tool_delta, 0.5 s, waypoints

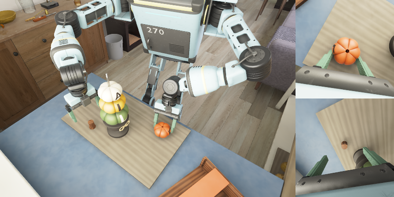R -268 632 525, 0 100 1, 72 -1 70, 110. L 69 728 508, -15 91 -38, -92 0 38, 71. Base. Camera 759, -1 73 69, 100 1 0

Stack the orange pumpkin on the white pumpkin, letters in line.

R500500500 L514504472499500502491
